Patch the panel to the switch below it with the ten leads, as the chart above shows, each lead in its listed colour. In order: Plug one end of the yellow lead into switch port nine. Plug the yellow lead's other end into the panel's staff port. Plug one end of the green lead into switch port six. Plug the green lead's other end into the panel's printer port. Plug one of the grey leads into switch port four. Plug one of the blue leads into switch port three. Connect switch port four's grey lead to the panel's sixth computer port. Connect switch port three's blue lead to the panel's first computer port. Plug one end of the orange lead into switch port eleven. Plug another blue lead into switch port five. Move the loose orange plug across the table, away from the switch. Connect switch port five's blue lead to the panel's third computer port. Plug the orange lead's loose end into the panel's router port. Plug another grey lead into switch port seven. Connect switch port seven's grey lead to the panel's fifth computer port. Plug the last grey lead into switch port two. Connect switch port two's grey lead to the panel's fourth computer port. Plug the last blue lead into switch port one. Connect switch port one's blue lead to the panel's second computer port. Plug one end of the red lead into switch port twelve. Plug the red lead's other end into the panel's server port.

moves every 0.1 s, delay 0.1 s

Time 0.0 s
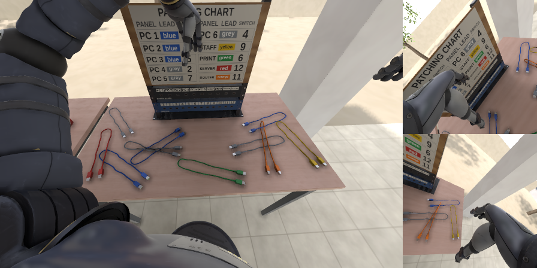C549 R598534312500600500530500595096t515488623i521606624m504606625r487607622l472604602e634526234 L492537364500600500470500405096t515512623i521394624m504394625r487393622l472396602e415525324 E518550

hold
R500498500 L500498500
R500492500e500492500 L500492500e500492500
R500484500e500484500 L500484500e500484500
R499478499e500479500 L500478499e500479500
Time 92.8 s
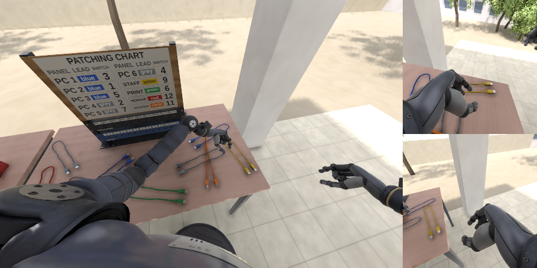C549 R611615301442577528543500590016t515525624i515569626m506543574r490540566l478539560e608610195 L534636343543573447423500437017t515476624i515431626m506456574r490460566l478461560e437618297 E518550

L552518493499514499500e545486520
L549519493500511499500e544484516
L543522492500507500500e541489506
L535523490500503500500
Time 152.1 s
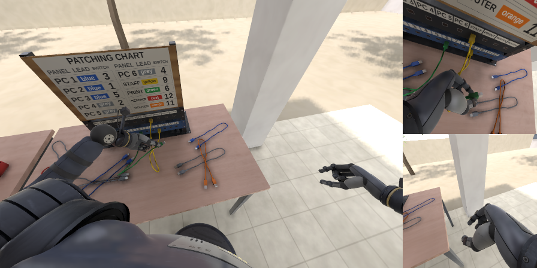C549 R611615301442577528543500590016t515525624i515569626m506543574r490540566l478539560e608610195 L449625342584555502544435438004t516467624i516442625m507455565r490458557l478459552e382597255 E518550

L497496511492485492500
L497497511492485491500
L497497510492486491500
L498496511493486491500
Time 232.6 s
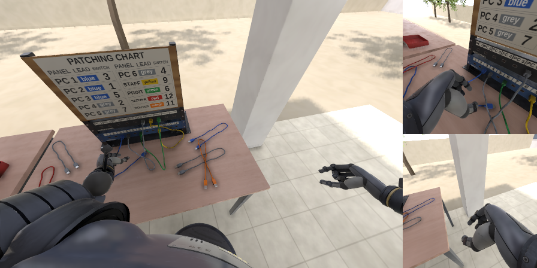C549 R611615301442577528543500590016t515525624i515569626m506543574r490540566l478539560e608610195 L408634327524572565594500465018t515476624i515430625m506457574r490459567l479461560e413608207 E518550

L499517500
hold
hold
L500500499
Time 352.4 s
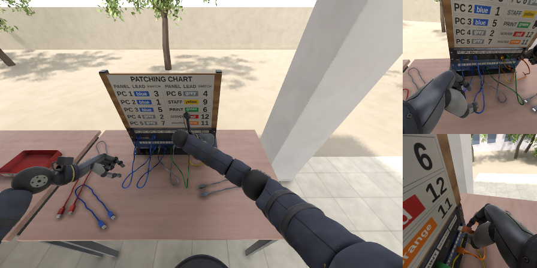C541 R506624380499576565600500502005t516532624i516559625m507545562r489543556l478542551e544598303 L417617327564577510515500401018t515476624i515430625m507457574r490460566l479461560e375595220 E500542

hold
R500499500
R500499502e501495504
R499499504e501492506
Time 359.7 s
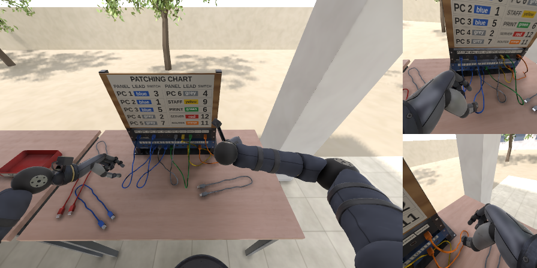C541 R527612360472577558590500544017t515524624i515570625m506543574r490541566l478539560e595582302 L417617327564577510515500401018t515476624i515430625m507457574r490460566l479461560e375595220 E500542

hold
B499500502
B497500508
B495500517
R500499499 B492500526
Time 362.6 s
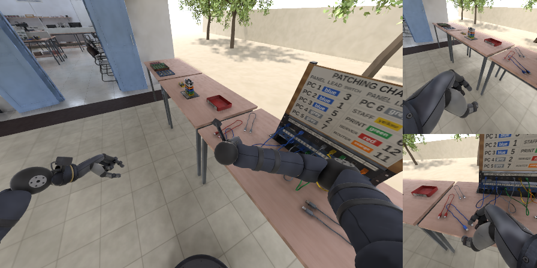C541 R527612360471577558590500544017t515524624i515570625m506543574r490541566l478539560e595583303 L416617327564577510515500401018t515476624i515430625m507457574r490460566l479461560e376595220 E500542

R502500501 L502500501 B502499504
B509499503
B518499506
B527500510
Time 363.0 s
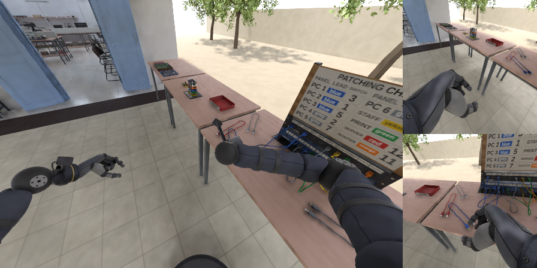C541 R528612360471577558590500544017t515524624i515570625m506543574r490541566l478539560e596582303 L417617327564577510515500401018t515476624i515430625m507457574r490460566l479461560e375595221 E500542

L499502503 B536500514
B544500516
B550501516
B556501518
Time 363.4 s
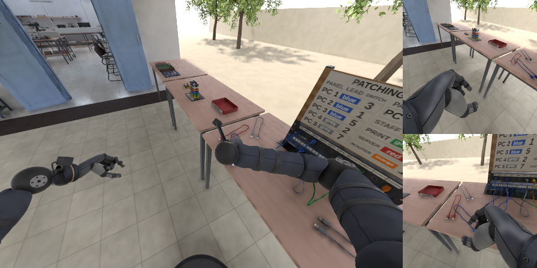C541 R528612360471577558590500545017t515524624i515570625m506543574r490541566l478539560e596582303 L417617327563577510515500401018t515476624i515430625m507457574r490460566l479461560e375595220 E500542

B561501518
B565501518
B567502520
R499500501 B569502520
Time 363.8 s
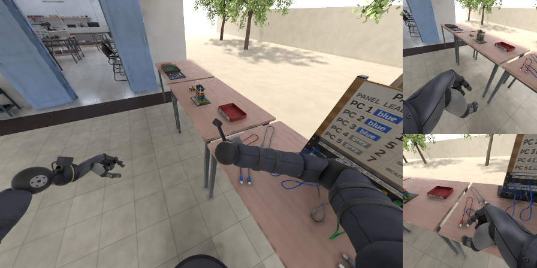C541 R528612360471577557590500545017t515524624i515570625m506543574r490541566l478539560e595582302 L417617327563577510515500401018t515476624i515430625m507457574r490460566l479461560e375595220 E500542

R499500500 B569502518
B568502516
B566502515
B562502514
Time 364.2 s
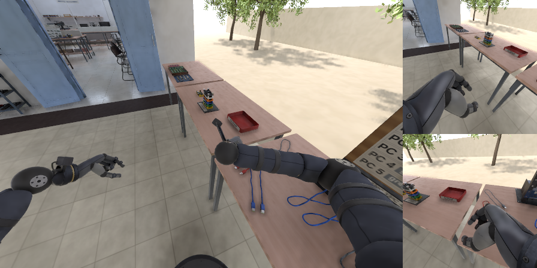C541 R527612360471577557590500545017t515524624i515570625m506543574r490541566l478539560e595582302 L417617327564577510515500401018t515476624i515430625m507457574r490460566l479461560e375595220 E500542

B558502512
B552501510
B546501508
B538501508
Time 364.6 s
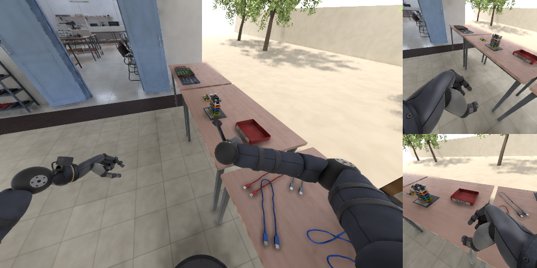C541 R528612359471577557590500545017t515524624i515570625m506543574r490541566l478539560e595582302 L417617327564577510515500401018t515476624i515430625m507457574r490460566l479461560e376595219 E500542

B530501506
B522501503
B513501501
B505501499
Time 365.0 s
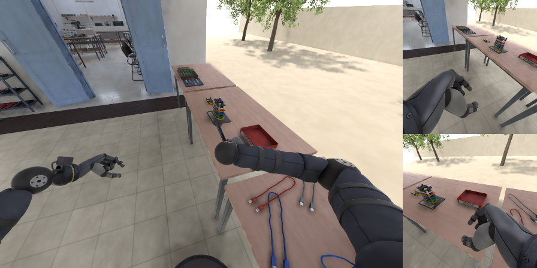C541 R528613359471577557590500545017t515524624i515570625m506543574r490541566l478539560e595582302 L417617327564577510515500401018t515476624i515430625m507457574r490460566l479461560e375595219 E500542

B500501492
B499501481
R501499499500501500500 L501499500 B499501468
R502501501 B500501458
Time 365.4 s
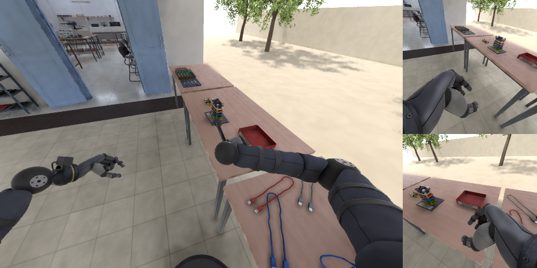C541 R528612360471577557590500545017t515524624i515570625m506543574r490541566l478539560e596583303 L417617327564577510515500401018t515476624i515430625m507457574r490460566l479461560e376595220 E500542

R502501501 L502500502 B500501448
R502500500 B500501439
B500501432
B501501428
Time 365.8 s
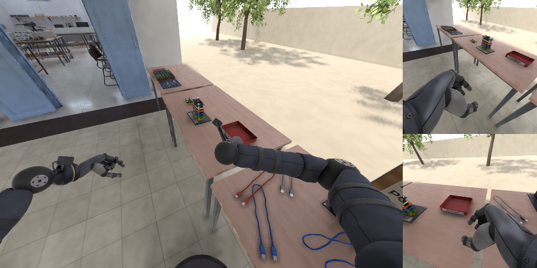C541 R528612359472577558590500544017t515524624i515570625m506543574r490541566l478539560e596583302 L417617327564577510515500401018t515476624i515430625m507457574r490460566l479461560e376595220 E500542

L501500500 B501501425
B500501423
R501500500 B500501423
B500501426
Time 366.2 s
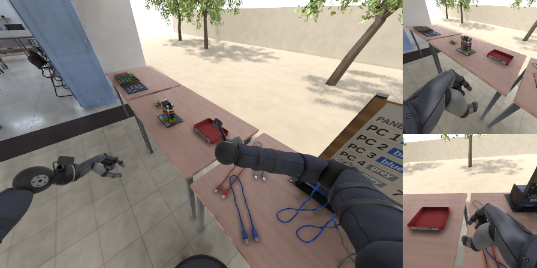C541 R528612359472577557590500544017t515524624i515570625m506543574r490541566l478539560e596583302 L417617327564577510515500401018t515476624i515430625m507457574r490460566l479461560e375595220 E500542

B501501431
B501501438
B501501445
R499500500 L499500500 B500501454
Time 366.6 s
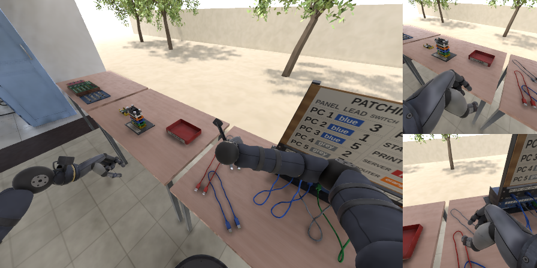C541 R528612360472577558590500544017t515524624i515570625m506543574r490541566l478539560e595583302 L417617327563577510515500401018t515476624i515430625m507457574r490460566l479461560e375595220 E500542

R499500499 B500501466
L499499499 B501501478
R498499500 L498500499 B501501489
R497500501
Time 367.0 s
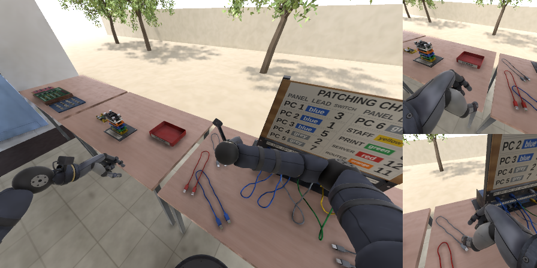C541 R528612360472577558590500544017t515524624i515570625m506543574r490541566l478539560e595583302 L417617327563577510515500401018t515476624i515430625m507457574r490460566l479461560e375595221 E500542

hold
hold
L500499499
hold
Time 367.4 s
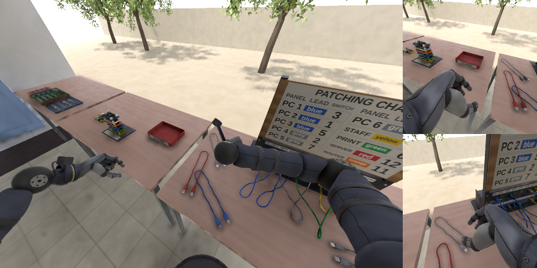C541 R528612360472577558590500544017t515524624i515570625m506543574r490541566l478539560e595583302 L417617327564577510515500401018t515476624i515430625m507457574r490460566l479461560e375595220 E500542

hold
B500500500
E488500
E462500
E429500
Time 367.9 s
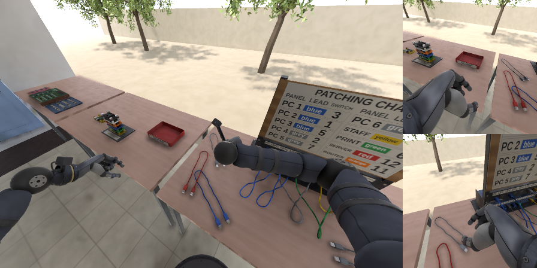C541 R526612360471577557589500545017t515524624i515570625m506543574r490541566l478539560e594583303 L416617326563577510516500401018t515476624i515430625m507457574r490460566l479461560e375595219 E499542

E403500
E392500
E402500
E430500
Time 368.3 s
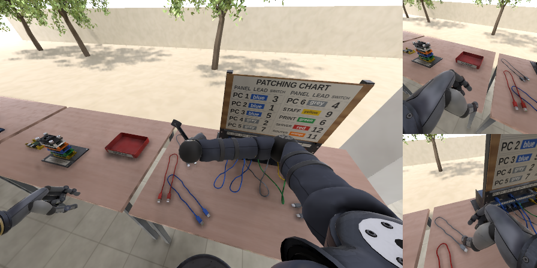C541 R479612360453577544568500573017t515524624i515570625m506543574r490541566l478539560e563583331 L387617290556577532549500413018t515476624i515430625m507457574r490460566l479461560e387595175 E479542

hold
hold
hold
hold
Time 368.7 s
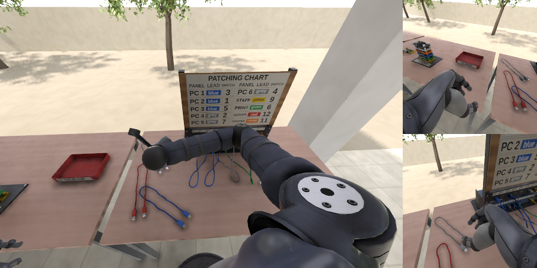C541 R449612351444577531549500587017t515524624i515570625m506543574r490541566l478539560e537583343 L376617261547577544569500427018t515476624i515430625m507457574r490460566l479461560e403595150 E465542

hold
hold
R503501501500499500500
R515508504500494501500
R529516508500488501500
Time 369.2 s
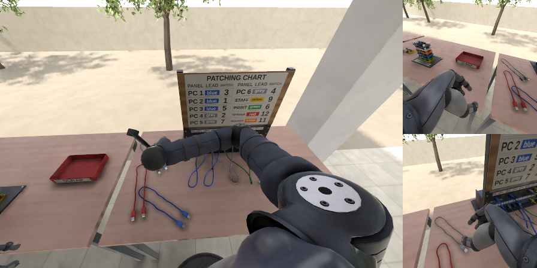C541 R449612351444577531548500588017t515524624i515570625m506543574r490541566l478539560e537583343 L376617261546577544569500428018t515476624i515430625m507457574r490460566l479461560e404595150 E465542

R542518510501484501500e570492497
R549517510501482502500e580483491
R551513509500481502500e582476483
R551509507500481502500e579471475
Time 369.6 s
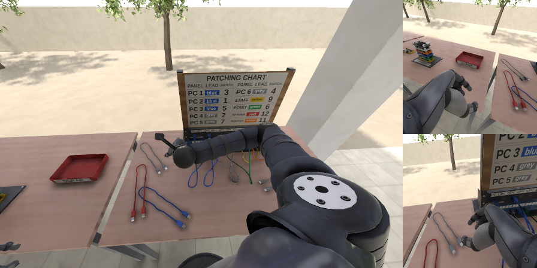C541 R464620355437575518528500596017t515524624i515570625m506543574r490541566l478539560e565579342 L376617261546577544569500428018t515476624i515430625m507457574r490460566l479461560e403595149 E465542

R551504506500481502500e572465469
R552502505500480501500
R553501506500480502500
R550501506499482502500
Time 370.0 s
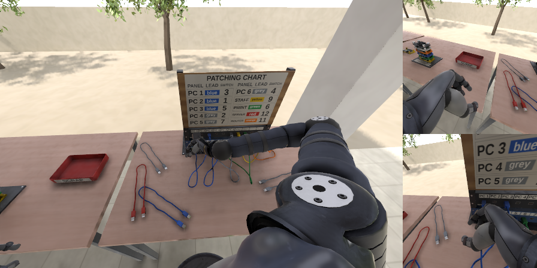C541 R487622357433574499499500600017t515524624i515570625m506543574r490541566l478539560e596565329 L376617261547577544569500428018t515476624i515430625m507457574r490460566l479461560e404595149 E465542

R538499504499486501500
R526499503500490501500
R520500502500492501500
R519501502499492501500
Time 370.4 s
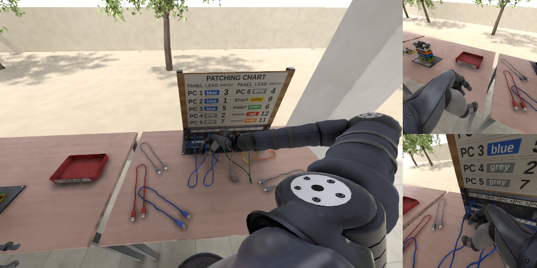C541 R504622359433573485478500597017t515524624i515570625m506543574r490541566l478539560e609554317 L376617261546577544569500428018t515476624i515430625m507457574r490460566l479461560e403595150 E465542

R521500502499493501500
R526500502500496501500
R531499503
R533499503
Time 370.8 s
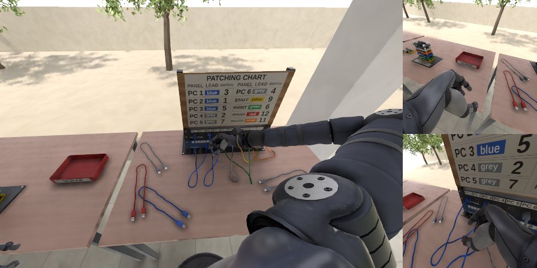C541 R514622360434572478469500595017t515524624i515570625m506543574r490541566l478539560e612548312 L376617261546577544569500428018t515476624i515430625m507457574r490460566l479461560e403595149 E465542

R540500502
R549501502
R554501502
R555501502
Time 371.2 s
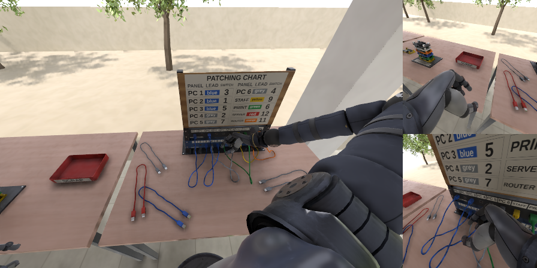C541 R532622361434572478469500595017t515524624i515570625m506543574r490541566l478539560e612533310 L376617261546577544569500428018t515476624i515430625m507457574r490460566l479461560e404595149 E465542

R555503501
R554506498
R552510493
R550515488
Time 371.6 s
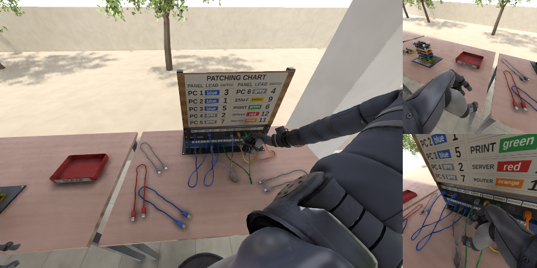C541 R556623362434572478469500595017t515524624i515570625m506543574r490541566l478539560e610526308 L376617261546577544569500428018t515476624i515430625m507457574r490460566l479461560e404595149 E465542

R546521482
R542526478
R536531475
R531534473
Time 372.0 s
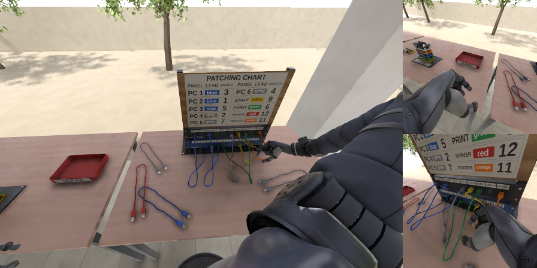C541 R576632355434572478469500595017t515524624i515570625m506543574r490541566l478539560e611530309 L376617261546577544569500428018t515476624i515430625m507457574r490460566l479461560e403595150 E465542

R524537473
R516538476
R507533483
R500524491
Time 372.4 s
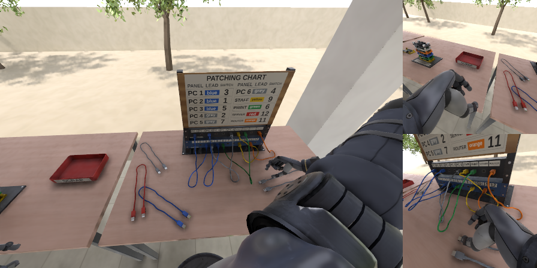C541 R587648344434572478468500595017t515524624i515570625m506543574r490541566l478539560e612542312 L376617261546577544569500428018t515476624i515430625m507457574r490460566l479461560e403595149 E465542

R498513496
hold
hold
hold
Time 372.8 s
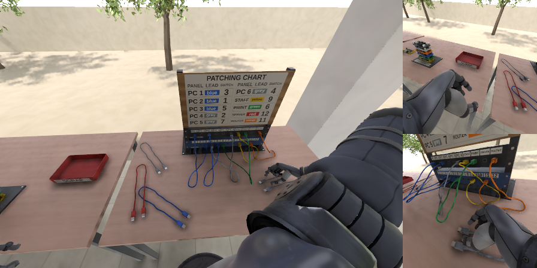C541 R587654341434572478468500595017t515524624i515570625m506543574r490541566l478539560e612548313 L376617261546577544569500428018t515476624i515430625m507457574r490460566l479461560e403595149 E465542

hold
R499500500
hold
hold
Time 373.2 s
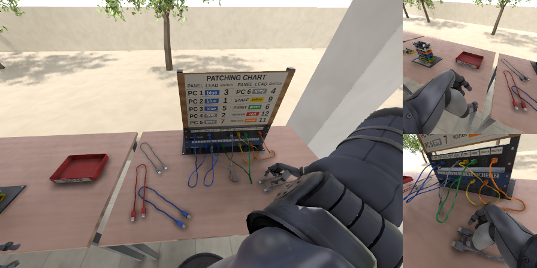C541 R587654341434572478468500595017t515524624i515570625m506543574r490541566l478539560e612548313 L376617261546577544569500428018t515476624i515430625m507457574r490460566l479461560e403595149 E465542

R492508501
R487517503500499500500
R489519502
R495516501
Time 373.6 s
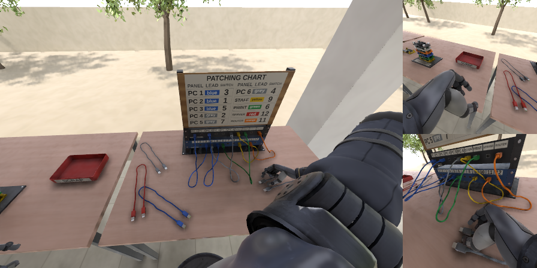C541 R584659342434572477468501595017t515524624i515570625m506543574r490541566l478539560e612551314 L376617261546577544569500428018t515476624i515430625m507457574r490460566l479461560e403595150 E465542

R499509500
hold
R500500499
hold
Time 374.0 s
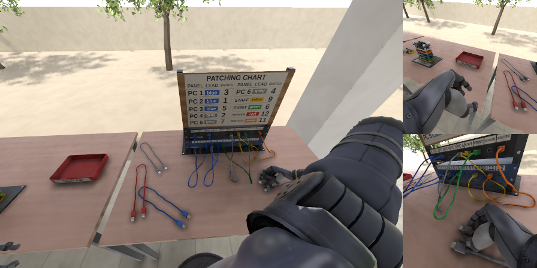C541 R583662342434572477468500595017t516525624i515570625m506543574r490541566l478539560e611555315 L376617261546577544569500428018t515476624i515430625m507457574r490460566l479461560e403595150 E465542

hold
hold
R503484496
R506468492t499499500
R511458486
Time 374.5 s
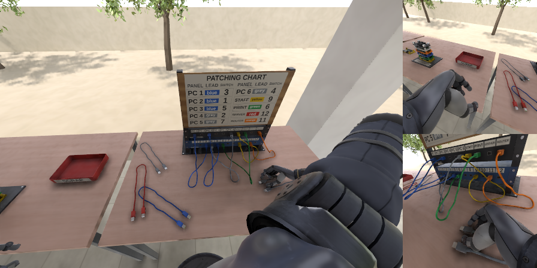C541 R584657340434572477468501595017t515525624i515570625m506543574r490541566l478539560e611552314 L376617261546577544569500428018t515476624i515430625m507457574r490460566l479461560e403595149 E465542

R516455480
R520455477501500499500
R522458475501500498500
R524460473e496466488
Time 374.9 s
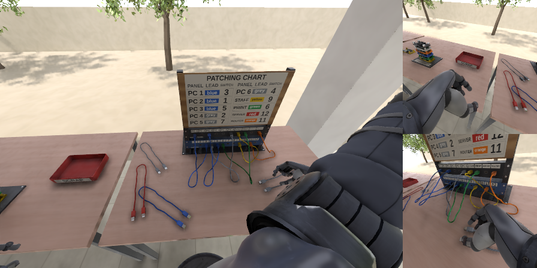C541 R591638332436573478468500595017t515524624i515570625m506543574r490541566l478539560e612534310 L376617261546577544569500428018t515476624i515430625m507457574r490460566l479461560e403595150 E465542

R525461472500500499500
R526463472501500498500
R526464472501500498500
R525467473500500499500
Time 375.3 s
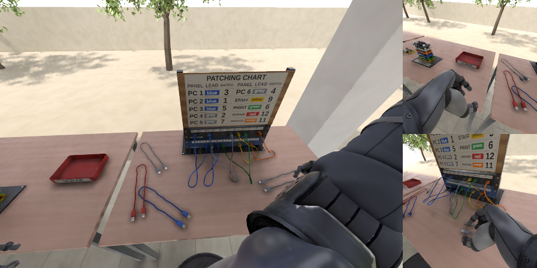C541 R603622320438576480469500595017t515524624i515570625m506543574r490541566l478539560e609520305 L376617261546577544569500428018t515476624i515430625m507457574r490460566l479461560e403595150 E465542

R522472476500500499500
R513484485
R504495495
Rt500501500
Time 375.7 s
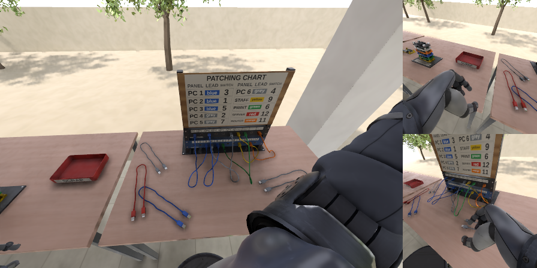C541 R610612312439577480469500595017t515524624i515569625m506543574r490541566l478539560e607513303 L376617261546577544569500428018t515476624i515430625m507457574r490460566l479461560e403595150 E465542

hold
hold
hold
hold
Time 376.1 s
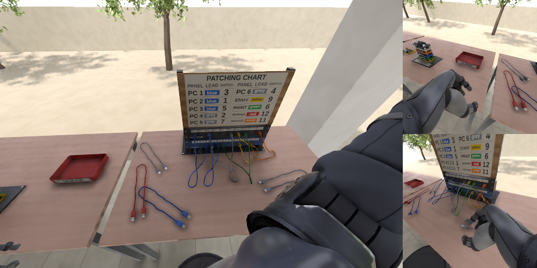C541 R610612312439576480469500595016t515525624i515569625m506543574r490541566l478539560e607513302 L376617261546577544569500428018t515476624i515430625m507457574r490460566l479461560e403595149 E465542

hold
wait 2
R501501500500500499500
R501502501501500498500
R501502504503500497500
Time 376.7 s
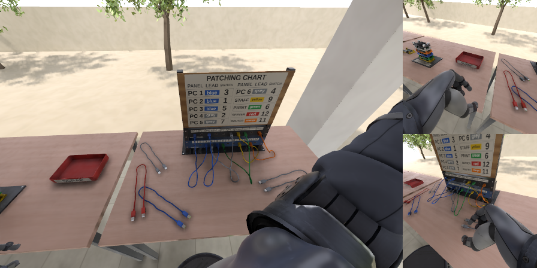C541 R611612312440577480469500595016t515525624i515569625m506543574r490541566l478539560e607513303 L376617261546577544569500428018t515476624i515430625m507457574r490460566l479461560e403595149 E465542

R502503506504500496500
R503504507505500494500
R503505509506500493500
R503506510507500492500
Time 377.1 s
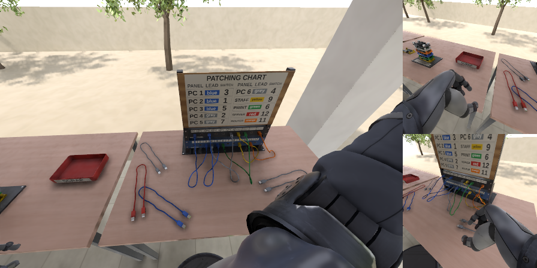C541 R612614315445582485468496595016t515525624i515569625m506543574r490541566l478539560e607512302 L376617261546577544569500428018t515476624i515430625m507457574r490460566l479461560e403595149 E465542

R505506510507500490500
R507507510507500489500
R508507510507500488500
R509508509506499486500
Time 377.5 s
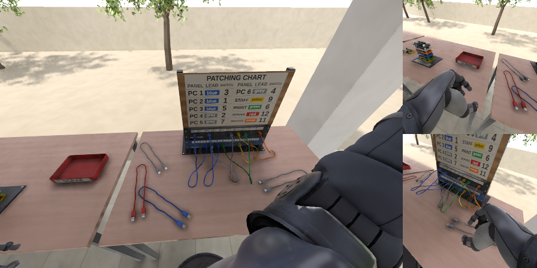C541 R615618320458591494467491594016t515525624i515569625m506543574r490541566l478539560e607511300 L376617261546577544569500428018t515476624i515430625m507457574r490460566l479461560e403595149 E465542

R511509507505499484500
R513509505504499483500e497494499
R514509502502498482500
R516510498500498480500
